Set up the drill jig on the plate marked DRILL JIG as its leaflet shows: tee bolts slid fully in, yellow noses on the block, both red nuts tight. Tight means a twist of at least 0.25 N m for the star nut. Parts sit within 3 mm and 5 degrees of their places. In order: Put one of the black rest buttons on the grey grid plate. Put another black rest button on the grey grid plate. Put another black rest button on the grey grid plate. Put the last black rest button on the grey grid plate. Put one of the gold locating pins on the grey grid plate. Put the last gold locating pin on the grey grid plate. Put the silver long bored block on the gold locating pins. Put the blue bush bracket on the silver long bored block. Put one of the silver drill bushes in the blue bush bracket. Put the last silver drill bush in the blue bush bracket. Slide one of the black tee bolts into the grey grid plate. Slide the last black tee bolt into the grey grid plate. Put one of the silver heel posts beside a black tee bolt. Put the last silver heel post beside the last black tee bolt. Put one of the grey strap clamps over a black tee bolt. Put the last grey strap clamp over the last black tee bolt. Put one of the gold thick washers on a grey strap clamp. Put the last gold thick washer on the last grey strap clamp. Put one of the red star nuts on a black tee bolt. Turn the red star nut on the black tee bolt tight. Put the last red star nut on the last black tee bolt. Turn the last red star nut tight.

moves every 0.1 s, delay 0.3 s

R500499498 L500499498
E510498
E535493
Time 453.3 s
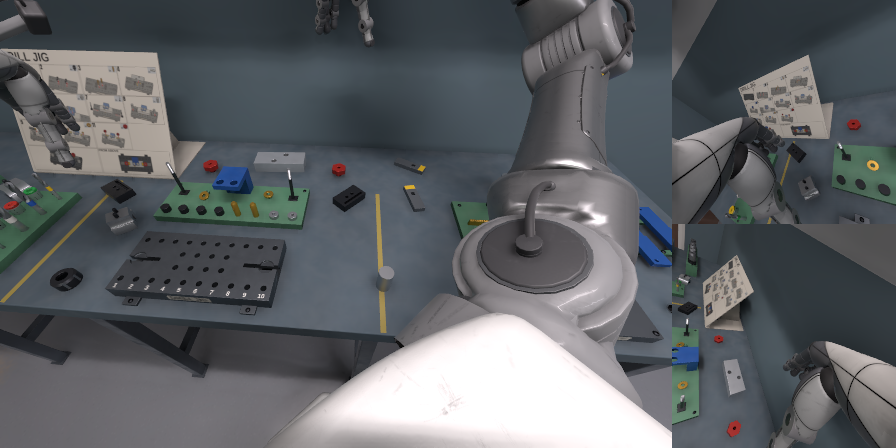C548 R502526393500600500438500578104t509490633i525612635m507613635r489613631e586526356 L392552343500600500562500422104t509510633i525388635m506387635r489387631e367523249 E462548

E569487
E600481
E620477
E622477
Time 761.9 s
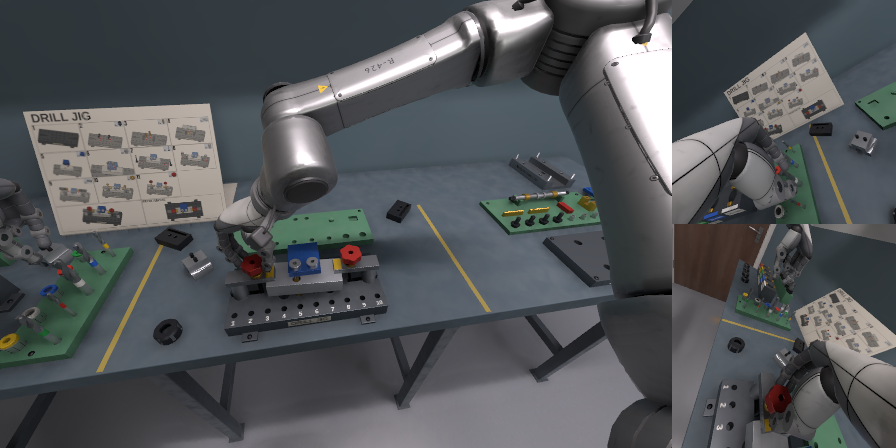C541 R463583324500600501408500539034t514525634i526576635m507576635r489543571e565501332 L390565314500600500538500408006t516466634i517433635m507453580r489457571e351515218 E491541

Rt501509498i499498499m499499499r500500499
Rt501513498i500495499m500498499r500500497
R501499499500501500500t501508498i500496499m500498499
R501500498500510500500t500507499i499494499m500497499r500500497
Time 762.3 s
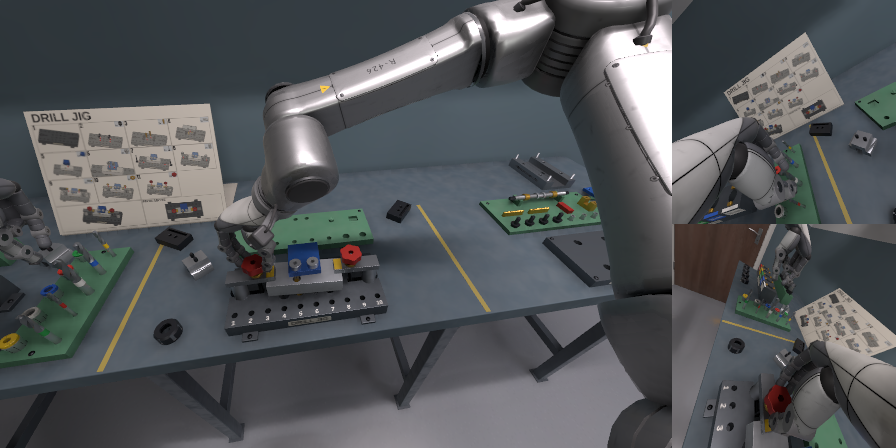C541 R463583324500600501408500539032t514526634i525575636m506573635r489543571e566502333 L390565314500600500538500408006t516466634i517433635m507453580r489457571e351515218 E491541

R502500498500522500500t500507499r500500497
R502500498500537499500t500508498r500500497e466476489
R501500498500550499500t500510498i499494499m500497499r500500497
R501499498500557500500t501511498i499493499r500501497
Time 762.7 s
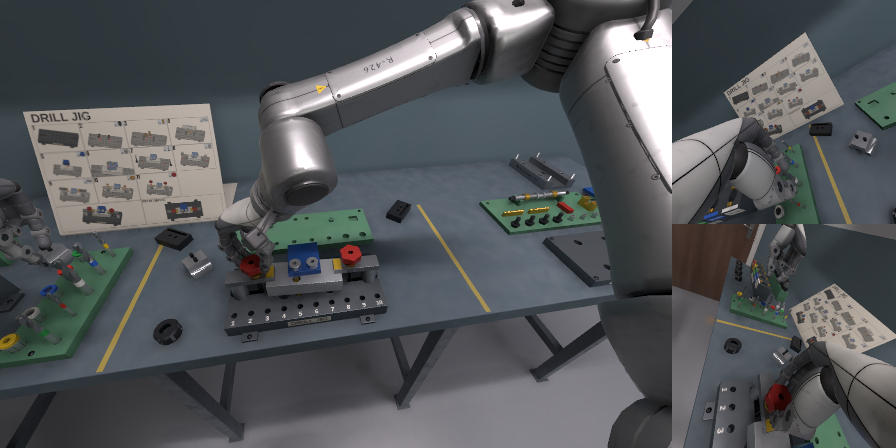C541 R463583324500600500415500553030t515527634i526574635m507572635r489544567e562498331 L390565314500600500538500408006t516466634i517433635m507453580r489457571e351515218 E491541

R501499499501559500500t500511497i499493498m500496499r500501497e438485482
R502500499501560499500t500511497r500501497
R502500498501560498500t500511497m500497499
R502499498501559498500t500511497r500501498
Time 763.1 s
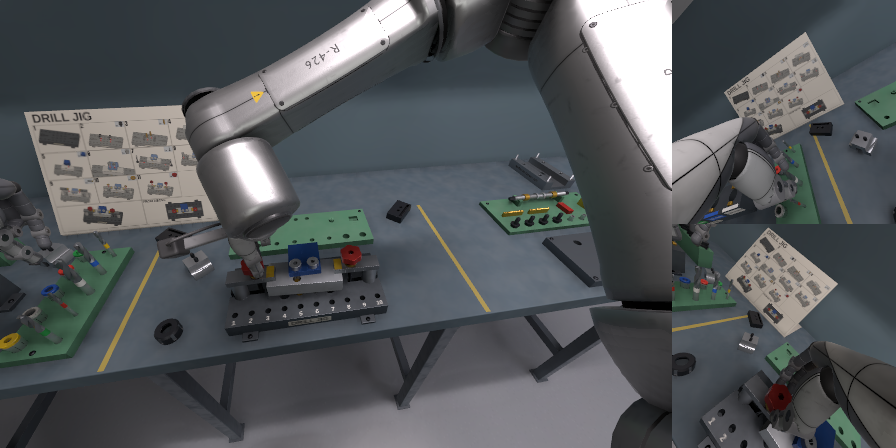C541 R463584324499600498466501594029t515528634i526574636m507572635r489544564e548492328 L390565315500600500538500408006t516466634i517433635m507453580r489457571e351515218 E491541

R501499499501559499500t500511498e458512491
R501499499500559499500t500511498r500502499
R501499498500559499500t500511498
R501500498500559499500t500511498
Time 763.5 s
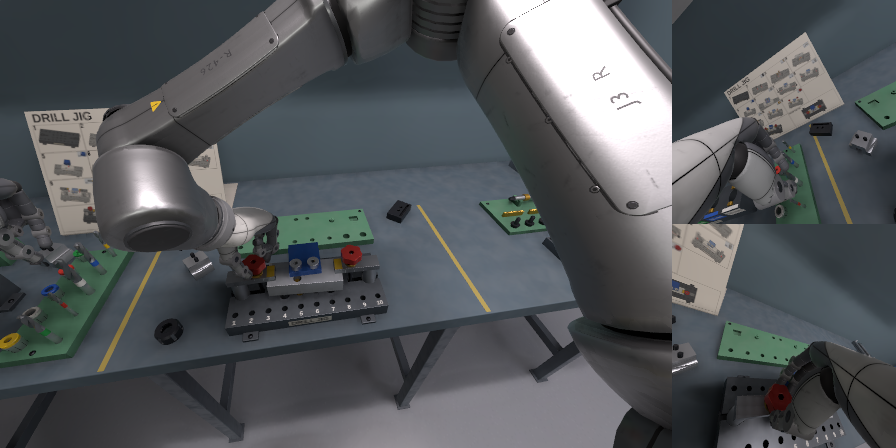C541 R464584324499600500559501581029t515528634i526574635m507572635r489545561e522492321 L390565315500600500538500408006t516466634i517433635m507453580r489457571e351515219 E491541

R501500499500559499500t500511497e490522508
R501500499500559500500t500511497
R501499499500559500500t500511497
R502499499499559500500t500511498e516517516
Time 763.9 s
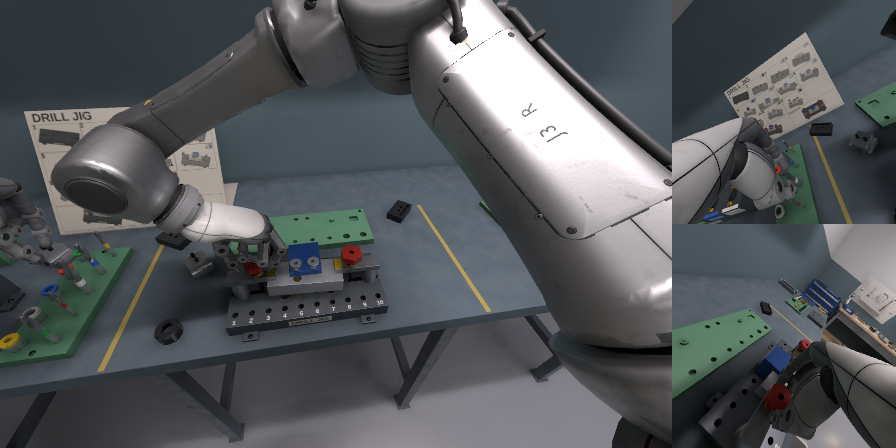C541 R464584323500600500600500509029t515528634i526574635m507572635r489547560e515500322 L391565315500600500538500408006t516466634i517433635m507453580r489457571e352515218 E491541

R502499500499559501500t500511498
R501499500500559501500t499511498
R501499499499559501500t499511497e538503515
R501500499499559501500t499511497
